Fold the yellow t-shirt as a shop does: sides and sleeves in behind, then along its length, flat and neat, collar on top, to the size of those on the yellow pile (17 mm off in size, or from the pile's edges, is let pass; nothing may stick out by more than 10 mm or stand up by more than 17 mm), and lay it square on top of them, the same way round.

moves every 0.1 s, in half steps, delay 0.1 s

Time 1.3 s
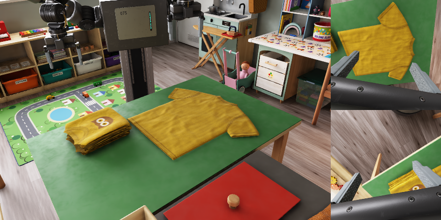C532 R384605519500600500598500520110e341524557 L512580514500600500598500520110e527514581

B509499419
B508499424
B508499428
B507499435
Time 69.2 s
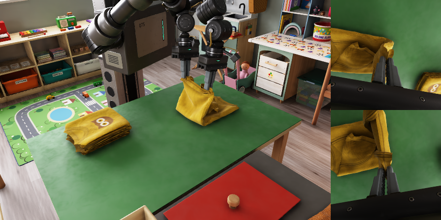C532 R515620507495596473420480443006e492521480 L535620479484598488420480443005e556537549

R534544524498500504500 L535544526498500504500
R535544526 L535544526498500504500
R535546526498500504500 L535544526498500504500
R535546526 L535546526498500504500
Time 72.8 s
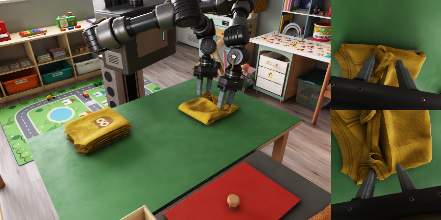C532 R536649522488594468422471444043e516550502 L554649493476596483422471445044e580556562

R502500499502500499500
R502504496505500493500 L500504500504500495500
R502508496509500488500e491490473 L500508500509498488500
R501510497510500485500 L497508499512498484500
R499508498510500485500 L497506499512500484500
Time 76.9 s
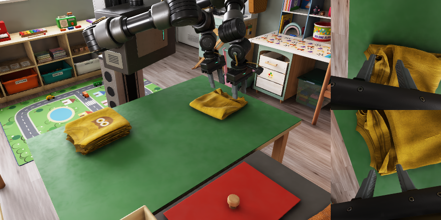C532 R554643534522597492420514442042e512547492 L573643507511599508420513442044e571545556

R486496480495494503500 L485500486498494504500
R484500477492494502500 L485506486496494505500
R484506477492494502500 L486512487496494505500
R486516480493494504500 L491518489494494506500
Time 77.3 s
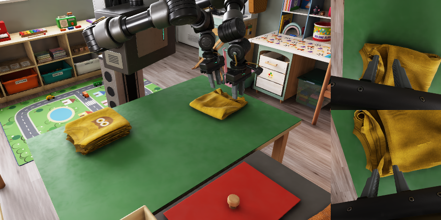C532 R551643530521597490421510439029e511546491 L571643504508599506421510439030e570546556

R490522483493494504500 L492522491494494506500
R493526488493494504500 L494524494496494505500
R495526491492494502500 L495524496497494506500
R496526493492494502500 L498524497496494505500
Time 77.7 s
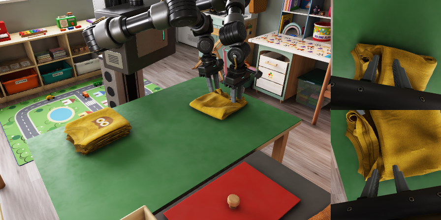C532 R549647526519597486424506435029e512547491 L569647502504600503424505436030e572550556

R497524495493494504500 L499522498496494505500
R498520497495496503500 L497518499496496505500
R498514501497498502500 L499512498
R498508501
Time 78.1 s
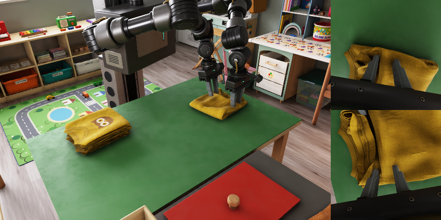C532 R549651525518597482426501433029e513550493 L569652502501600501426501433030e575554557

hold
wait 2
R500500500
R502502499 L498502501
R501504497 L498504501
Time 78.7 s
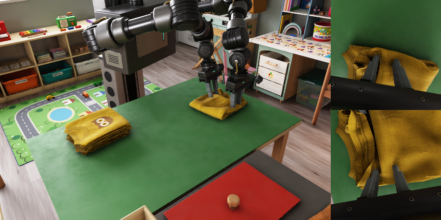C532 R549652526517597481426500432029e514551494 L569652502500600500426500433030e575554557

L500506500
R500504500 L500506500
R500504500 L500506500
R500506500 L500506500
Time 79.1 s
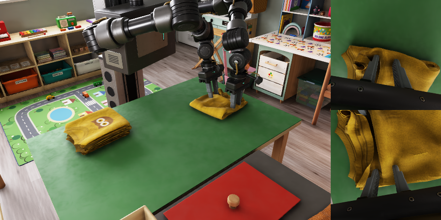C532 R549653525517597481426500432029e514552494 L569653502500600500426500433030e575555557

R502504499 L500504500
R502504499 L500504500
R502504499 L500504500
R500504500 L500506500
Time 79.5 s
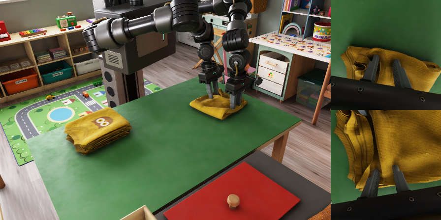C532 R549654525517597481426500432029e514552494 L569654502500600500426500433030e575556557

hold
R500502500
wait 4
R502502499
L500504500
hold
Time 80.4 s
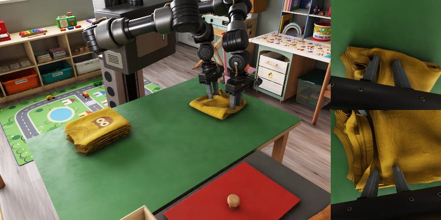C532 R549654525517597481426500432029e514553494 L569655502500600500426500433030e575556556

R500502500
R500504500
R503504501 L502504503
R504502502500500500506 L505504504502500499506
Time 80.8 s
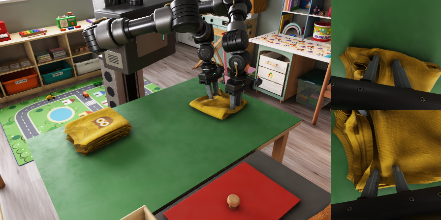C532 R549655525517597481426500432029e514553494 L569655502500600500426500433030e575556556

R506502503501500497500 L506502506
R507502505501498497512 L506502506503500498512
R508502507503498498500 L507502508
R506502506502500499507 L506502506501500497506
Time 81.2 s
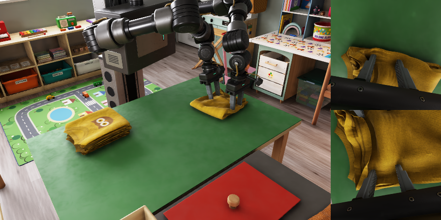C532 R550655526519597482427501432041e514553494 L569655503501600501426502433042e575556557

R506504506503500498500 L508502507501500497500
R506504506501500497506 L507502505503500498506
R506502506 L508502507
R506502506502500499506 L506504506502500499506
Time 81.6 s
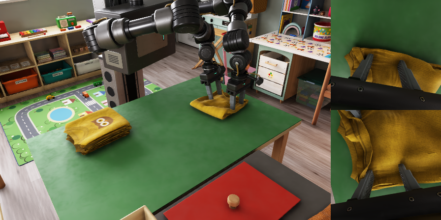C532 R551655527520596483427503432054e515554494 L571655504502600502426503432054e575556557

R508504507 L508504507
R508504507502500499506 L507504505500500500506
R507504508500500500500 L507504505
R506502506500500500506 L506504506502500499507
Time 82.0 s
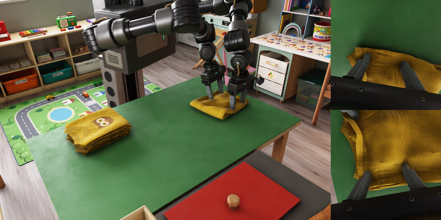C532 R553655528520596483427503432066e515554495 L572655505502600502426503432066e576556558

R506504506 L507504508
R506504506502500499507 L506504506502500499506
R506504506 L508504507
R506504506502500499506 L507504505500500500506
